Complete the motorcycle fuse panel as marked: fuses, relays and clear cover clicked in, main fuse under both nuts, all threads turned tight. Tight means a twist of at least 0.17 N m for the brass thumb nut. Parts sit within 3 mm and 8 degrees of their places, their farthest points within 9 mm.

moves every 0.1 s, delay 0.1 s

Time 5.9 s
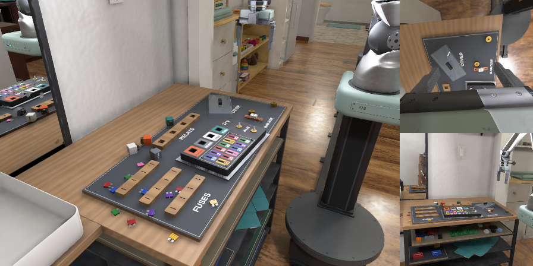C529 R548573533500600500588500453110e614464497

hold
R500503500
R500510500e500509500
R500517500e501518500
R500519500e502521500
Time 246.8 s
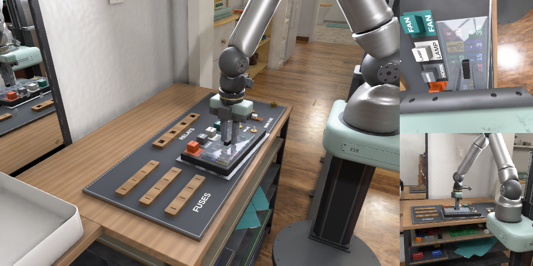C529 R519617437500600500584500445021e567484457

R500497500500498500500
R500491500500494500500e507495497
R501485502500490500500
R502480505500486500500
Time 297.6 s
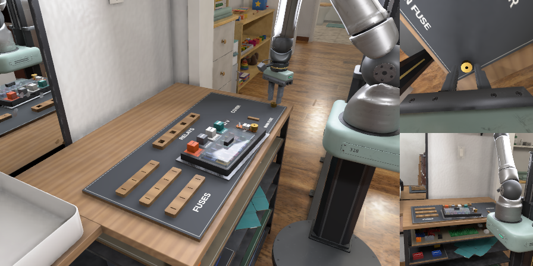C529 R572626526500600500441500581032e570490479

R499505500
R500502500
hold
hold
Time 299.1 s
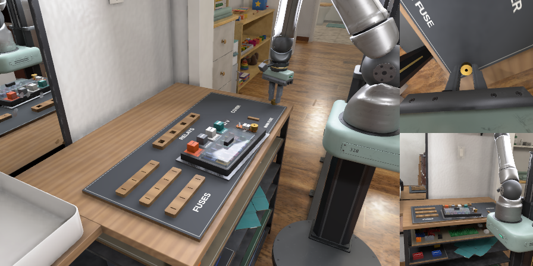C529 R571622525500600500431500573022e573487476

R486470479500483500500
R479470472500483500500
R474476465500483499500
R471483460500483499500
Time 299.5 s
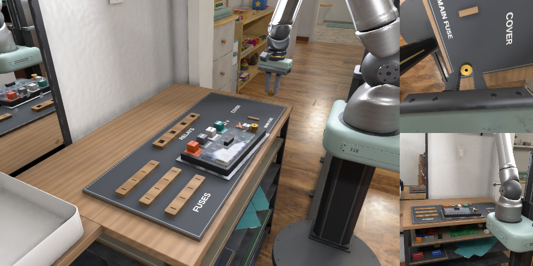C529 R563609513500600500415500552022e578479460

R469490458499482500500
R470495458499482500500e507494482
R469498459500483500500
R469499458500483500500
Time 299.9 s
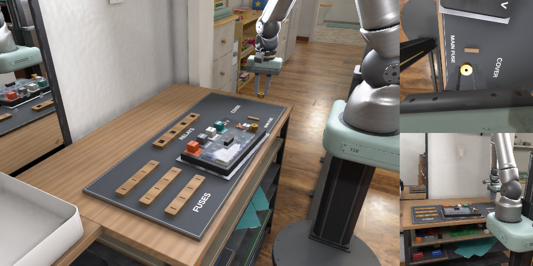C529 R549606495500600500404500527022e581476450

R470500458499483500500
R470501459499483501500
R473503463500483501500
R477506469500483500500
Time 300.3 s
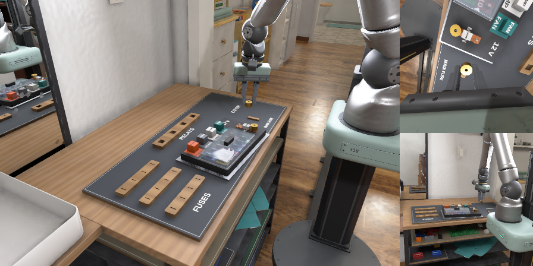C529 R536607477500600500400500501022e579476443

R483512477500482500500
R489518486500483500500
R495517493499487500500
R499512498499491500500
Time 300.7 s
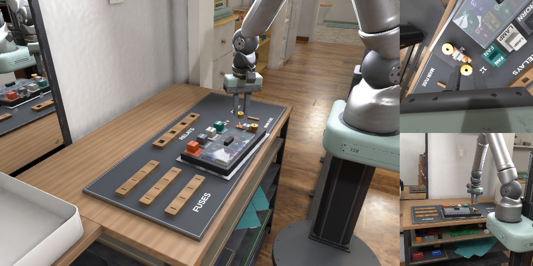C529 R530614470501600500403501476022e572479443

R500505500
R500502500
R500500501
hold
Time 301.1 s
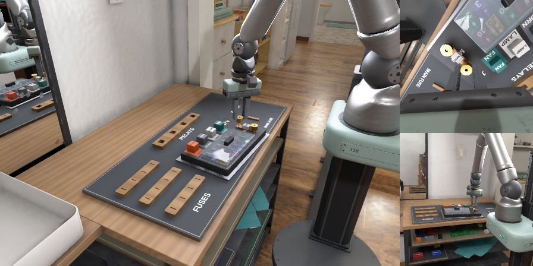C529 R530615470501600500404500473022e571480444

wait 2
R500501500
R500502500
R500504500
R500505500
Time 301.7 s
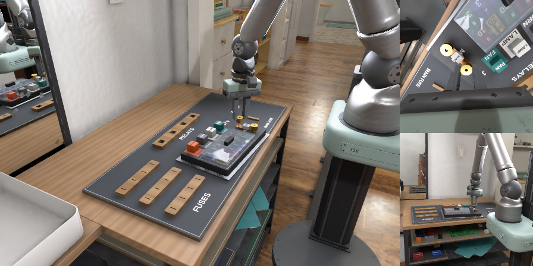C529 R530616470500600500404500473022e570481444

R500506500
R500505500
R500503500
hold
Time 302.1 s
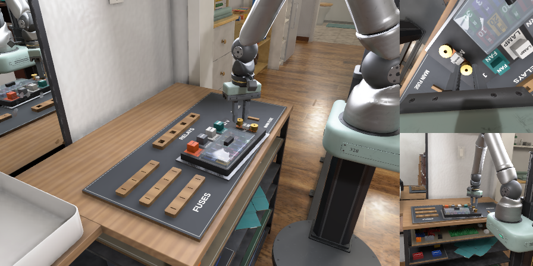C529 R530618470501600500404500473022e569481444

hold
R500502500500522501500
R500502500500544500500
R500502500501551500500
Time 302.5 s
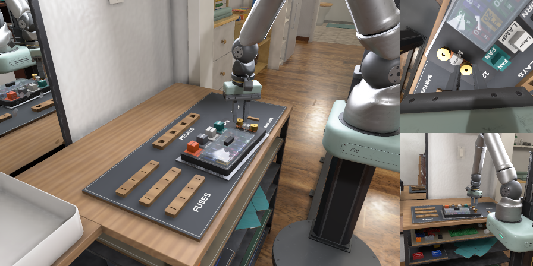C529 R530618470500600500400500506022e568482441

R500502500501552500500
R500502500500552500500
R500502500500552500500e494505485
R500502500500553500500
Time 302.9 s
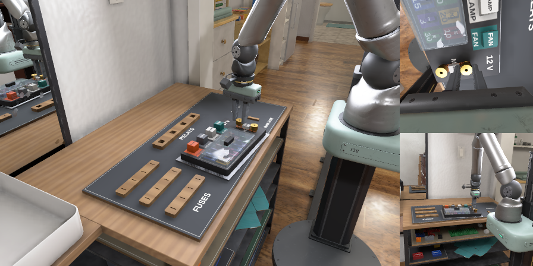C529 R530618470500600500434500575022e565484434

R500502500500553500500
R500502500500552500500
R500502500500552500500
R500502500500553500500
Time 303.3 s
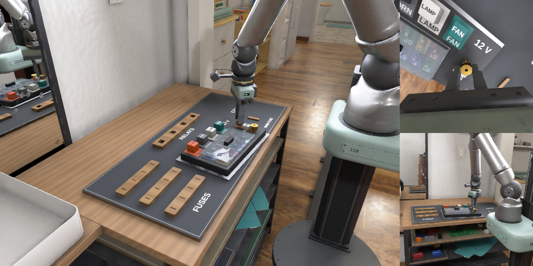C529 R530618470500600500507500600022e562487425

R500502500500553500500
R500502499500552500500e492512481
R500502499500549500500
R500502499500531500500
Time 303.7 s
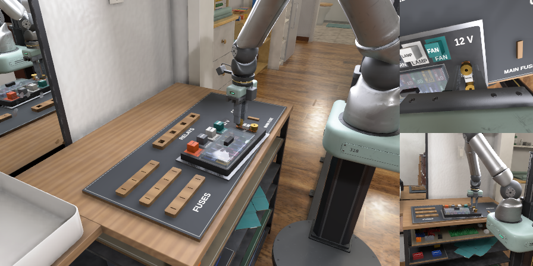C529 R530618470500600500575500566022e559492417

hold
hold
hold
R500502499500500500510
R500502499500500500508
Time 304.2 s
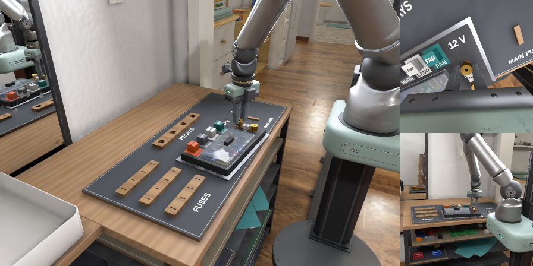C529 R530618470500600500581500559022e559493416

hold
hold
R500499500500488500500
R500499500500467500500
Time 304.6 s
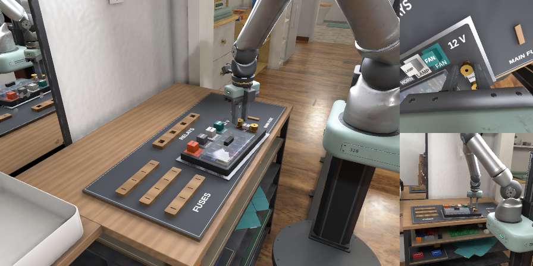C529 R530618470500600500579500561030e559492416

R500499501500452500500
R500499500500447500500
R500499500500447500500
R500499500500447500500
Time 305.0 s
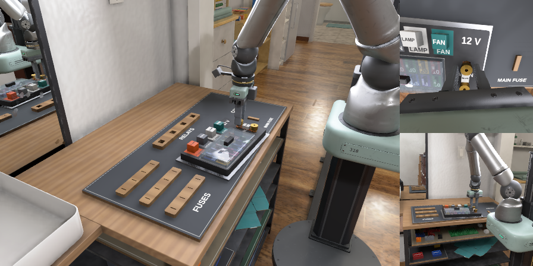C529 R530618470500600500519500598030e562487425

R500499500500448500500
R500500500500448499500e507492522
R500500500500447500500
R500500500499447500500
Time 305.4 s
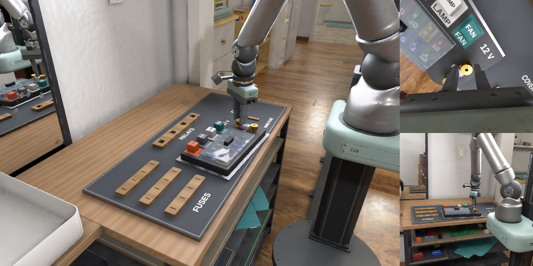C529 R530618470500600500442500582030e566484434

R501500500500448500500
R500500500500448500500
R500500499500447500500
R499500500500447500500
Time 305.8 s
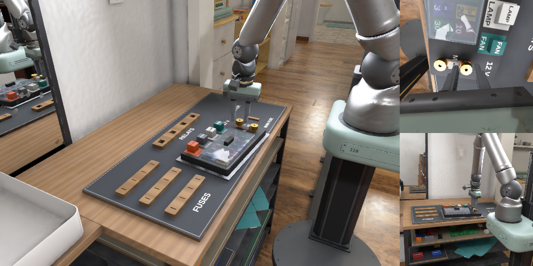C529 R530618470500600500400500503030e568482442

R500500500500448500500
R500500500500448500500
R500500500500447499500
R500500500500448499500
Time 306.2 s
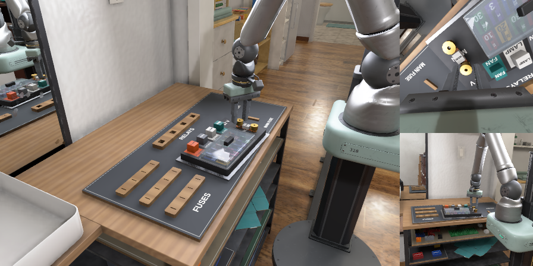C529 R530618470500600500429500430030e570481448

R500500500500448500500
R500500500500448500500
R500500500500447500500
R500500500500447500500
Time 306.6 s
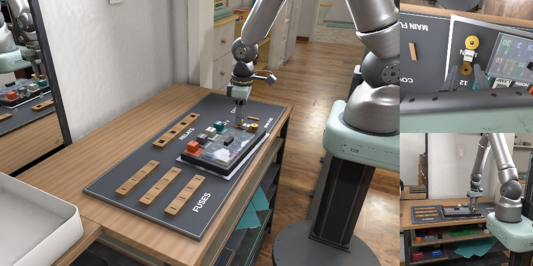C529 R530618470500600500492500400030e573481454

R501500500500448500500
R500500500499448500500
R500500500500448500500e506501520
R500500501500447500500
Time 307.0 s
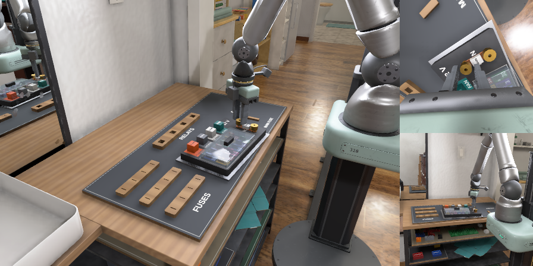C529 R530618470500600500567500426030e575481462

R500500500500447500500
R500500500500448500500
R500500500500448500500
R500500500500447500500
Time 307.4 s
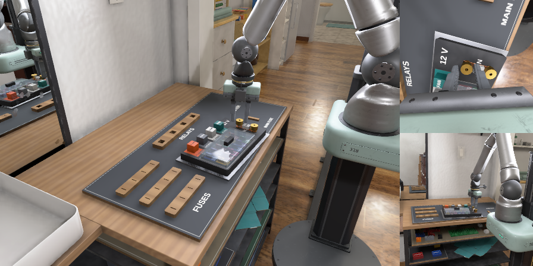C529 R530618470500600500600500498030e578482469

R500500500500447500500
R501500500500448500500
R500501500500448500500
R500501500500448500500
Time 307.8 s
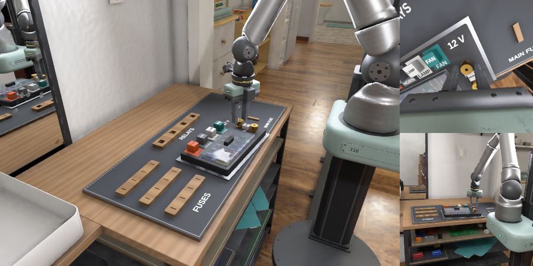C529 R530618470500600500570500571030e580484477

R500500500500448500500
R500500500500448500500
R500500500500459500500e507509522
R500500500500481500500
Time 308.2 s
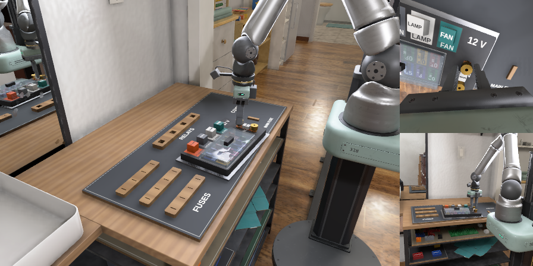C529 R530618470500600500499500600030e583487485

hold
hold
hold
R500500500499500500470
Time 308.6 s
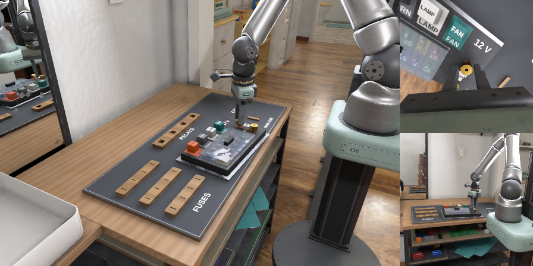C529 R530618470500600500490500599030e583487486

hold
hold
hold
R500500500500512500500
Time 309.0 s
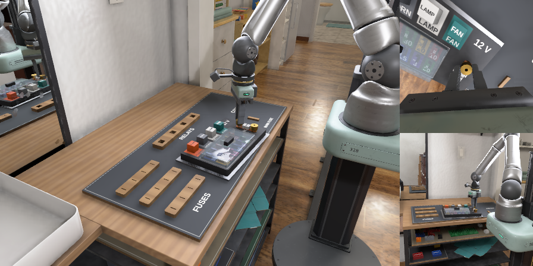C529 R530618470500600500490500599022e583487487

R500500500500534500500
R500500500500549500500
R500500500500552500500
R500500500500552500500
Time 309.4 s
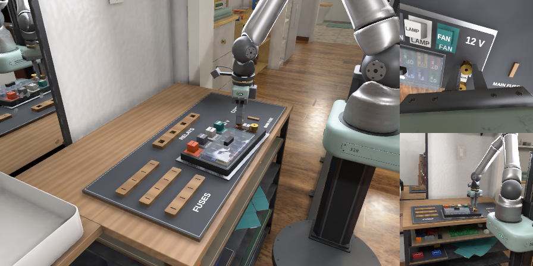C529 R530618470500600500543500590022e581484479

R500500500500553500500
R500500500500553500500
R500500499500553500500
R500500499500553500500
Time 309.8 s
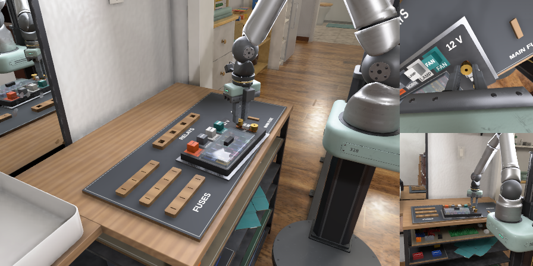C529 R530618470500600500595500531022e578482471

R500500499500552500500
R500500500500552500500
R500500500500553500500
R500500499500553500500e496499489
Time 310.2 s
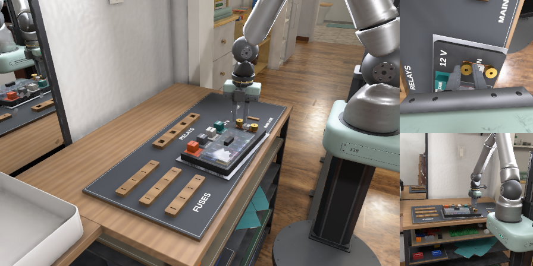C529 R530618470500600500588500452022e575481463

R500500499500552500500
R500500500500552500500
R500500500500552500500
R500501500500553500500
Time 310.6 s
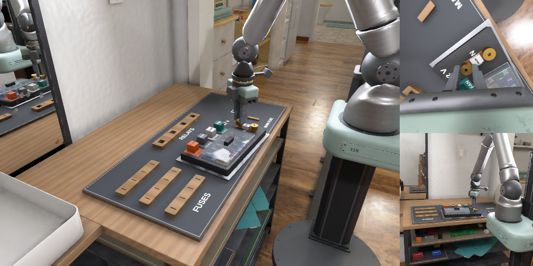C529 R530618470500600500525500403022e573480458

R499501500500553500500
R499501500500552500500
R500501500500552500500
R500501500500553500500
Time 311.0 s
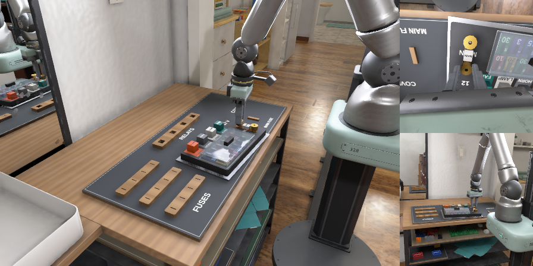C529 R530618470500600500447500415022e571481451

R500501500500553500500
R500501500500552500500
R500501500500552500500
R500501500500553500500
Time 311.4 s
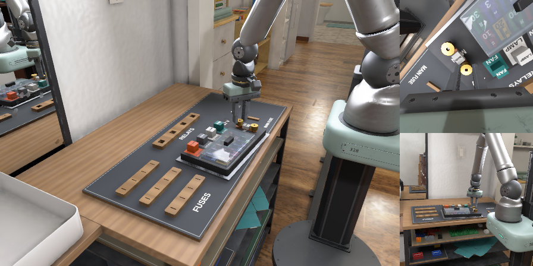C529 R530618470500600500402500480022e568482444

R500501500500553500500
R500501500500553500500
R500501500500552500500e495504485
R500501500500552500500
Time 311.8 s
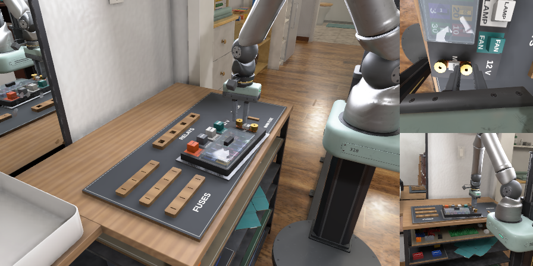C529 R530618470500600500419500558022e566483436

R500501500500553500500
R500501500500553500500
R500501500500552500500
R500501500500552500500
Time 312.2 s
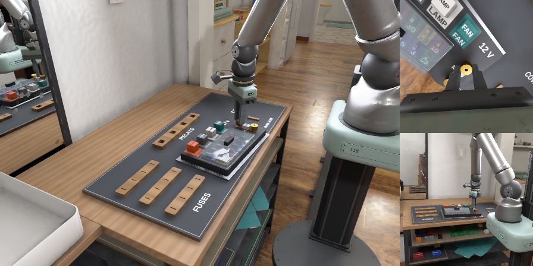C529 R530618470500600500486500599022e563486428

R500501500500553500500e493509481
R500501500500553499500
R500501500500553499500
R500501500500540500500
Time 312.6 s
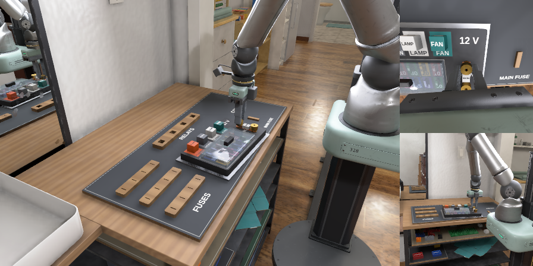C529 R530618470500600500563500578022e559491418

R500501500500518500500
hold
R500501499500500500500
hold
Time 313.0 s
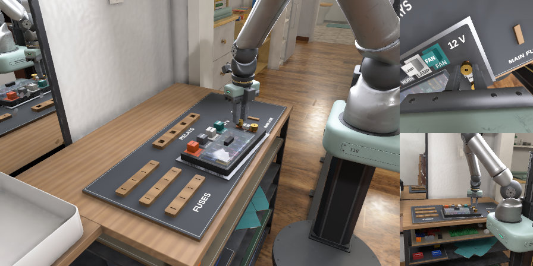C529 R530618470500600500581500558022e559492416

hold
R500501500500500500510
R500501500500500500508
hold
hold
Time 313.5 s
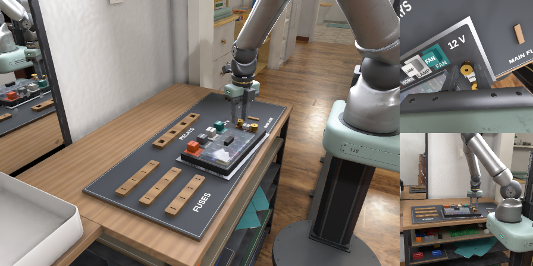C529 R530618470500600500581500558030e558493416

R500500500500487500500
R500500500500466500500
R500500500500452500500
R500500500500447500500e509487523
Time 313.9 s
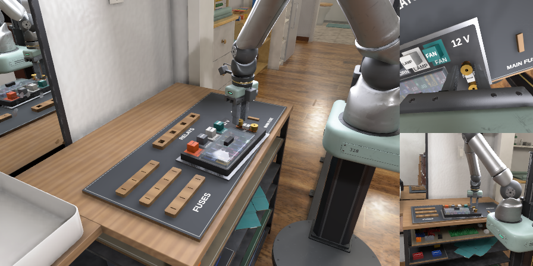C529 R530618470500600500557500582030e560490421

R500500500500447500500
R500499500500447500500
R500499499500447500500
R500500500500448500500
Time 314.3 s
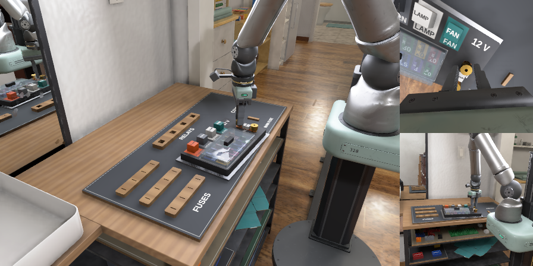C529 R530618470500600500479500598030e564485430

R500500500500448500500
R500500500500447500500
R501500500500447500500
R500500500500448500500
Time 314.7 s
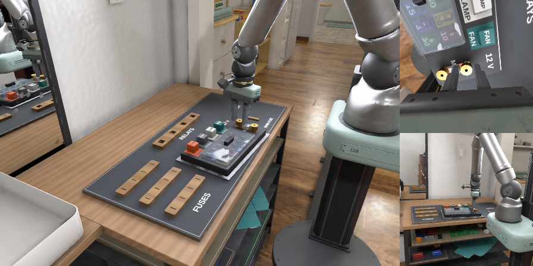C529 R530618470500600500414500552030e567483438

R500500500500448499500
R500500500500447500500
R500500500499447500500e506496521
R500500500500448500500
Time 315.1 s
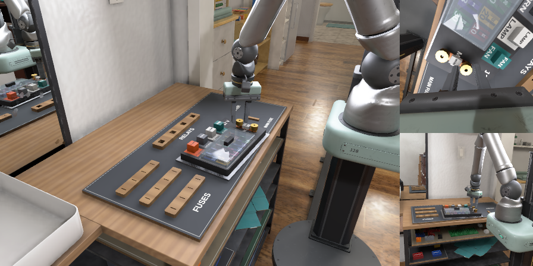C529 R530618470500600500404500473030e569481446

R500500500500448500500
R500500500500447499500
R500500501500448500500
R500500500500448500500
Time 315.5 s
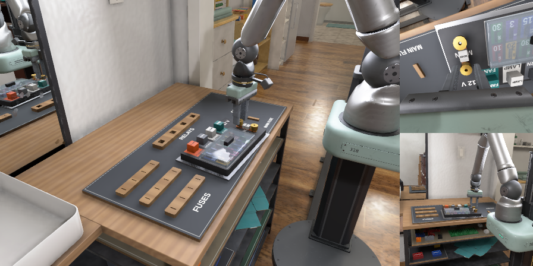C529 R530618470500600500462500407030e571481453

R501500500500447500500
R500500500500447500500
R500500500500448500500
R500500500500447500500
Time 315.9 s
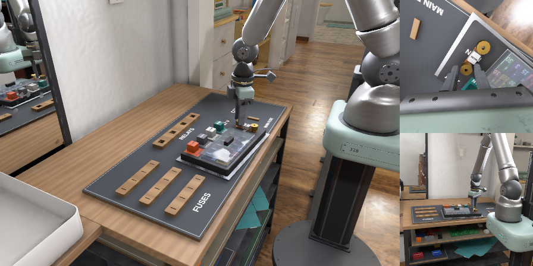C529 R530618470500600500532500405030e574481459

R500500500500448500500
R500500500500448500500e506502518
R500500500500447500500
R500500500500447500500
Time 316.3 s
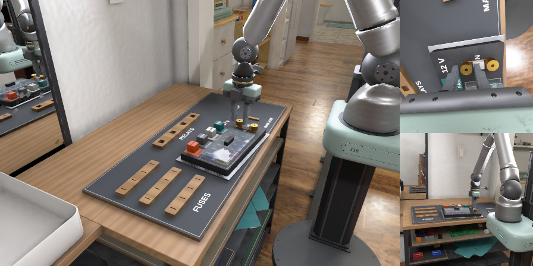C529 R530618470500600500591500458030e576481467

R500500499500448500500
R500500500500448500500
R500500500500448500500
R500501500500448500500
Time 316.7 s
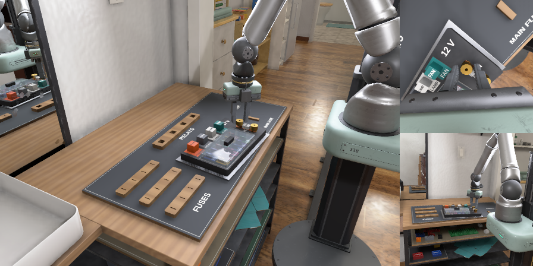C529 R530618470500600500593500538030e579483474

R500501500500447500500
R500500500500447500500
R500500500500448500500e508508523
R500500500500448500500
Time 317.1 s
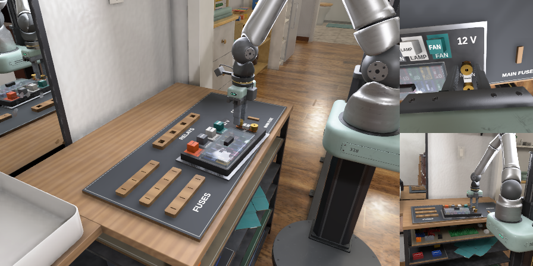C529 R530618470500600500536500593030e581486482

R500500501500460500500
R500500500500481500500
hold
hold
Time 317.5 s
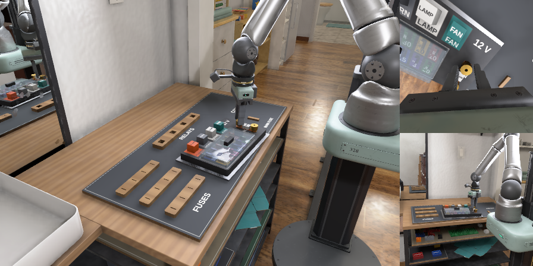C529 R530618470500600500489500599030e583488487

R500500500500501500470
hold
hold
hold
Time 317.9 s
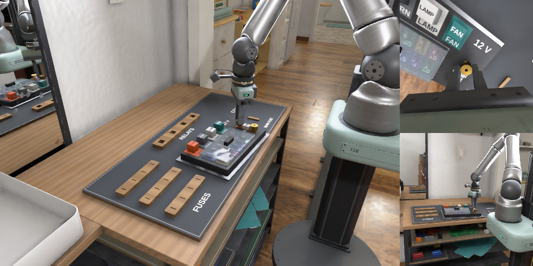C529 R530618470500600500490500600022e583488487

R500500500500504500500
R500500500500522500500
R500500500500542500500
R500500500500551500500
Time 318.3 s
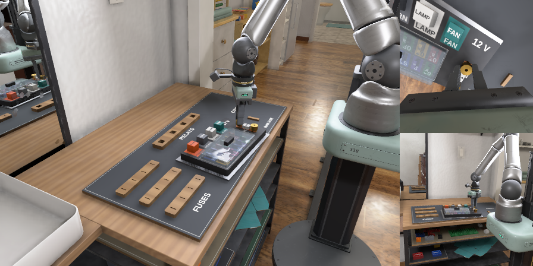C529 R530618470500600500514500599022e582486483

R500500500500553500500
R500500499500553500500
R500500499500553500500
R500500499500552500500
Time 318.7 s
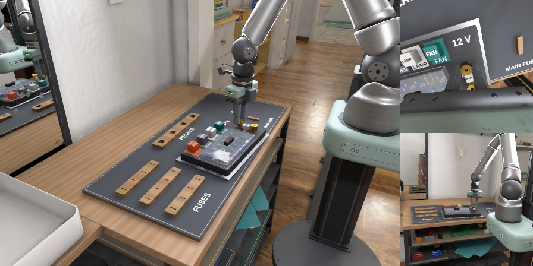C529 R530618470500600500587500549022e579483474

R500500499500552500500
R500500499500552500500
R500500499500553500500
R500500499500553500500
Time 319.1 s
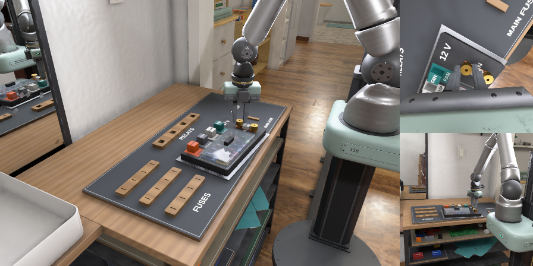C529 R530618470500600500598500481022e576482466

R500500499500552500500
R500500499500553500500
R499500499500553500500
R499500499500552500500
